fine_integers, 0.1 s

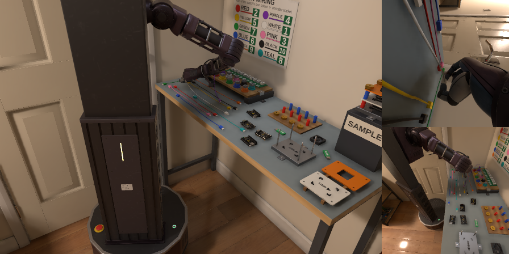R 397 -253 829, 71 31 -63, -31 94 12, 3, tips 15 28 90, 16 49 92, 5 37 53, -8 35 48, -18 34 43. Base. Camera -1053 -221 1446, 85 -4 -53, -4 -100 1
39728,-25340,82914,-2905,22580,3076,294,1503,2771,8972,1606,4906,9173,540,3743,5328,-813,3491,4780,-1810,3425,4333,0,0,0

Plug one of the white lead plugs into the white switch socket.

39784,-27118,84707,97,22649,3799,0,1544,3669,8623,1735,3908,8624,540,3790,5268,-819,3512,4762,-1786,3480,4271,-3,1,1
